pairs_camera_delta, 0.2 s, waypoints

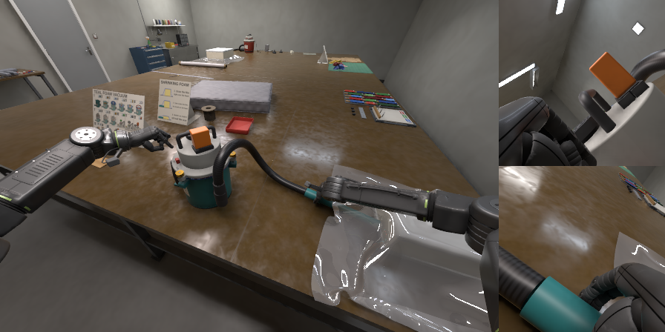R 284 134 700, -14 69 71, 55 -55 63, 31, tips 13 18 104, 19 62 105, 5 61 105, -8 35 47, -18 35 43. L -274 -69 575, 53 35 77, -63 77 9, 0, tips 17 -37 68, 14 -40 104, 5 -37 63, -8 -33 55, -18 -32 50. Base. Head 0 40. Camera 573, 0 -76 -65

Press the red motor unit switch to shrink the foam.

R: position x=+2 y=+1 z=-2 rotation rx=+0.0 ry=+0.5 rz=+0.5 grip=-14 thumb thumb_x=+4 thumb_y=+38 thumb_z=-17 index index_x=-2 index_y=-21 index_z=-7 middle middle_x=-1 middle_y=-20 middle_z=-8 ring ring_x=+0 ring_y=-1 ring_z=+0 little little_x=+0 little_y=+0 little_z=+0 | L: position x=+0 y=+0 z=+0 rotation rx=-0.5 ry=+0.0 rz=-0.1 thumb thumb_x=+0 thumb_y=+0 thumb_z=+0 index index_x=-1 index_y=-1 index_z=+1 middle middle_x=+0 middle_y=+0 middle_z=+0 ring ring_x=+0 ring_y=+0 ring_z=+0 little little_x=+0 little_y=+0 little_z=+0 | base forward=+0 left=+0 turn_left=+0.0 | head pan=-0.2 tilt=+0.0
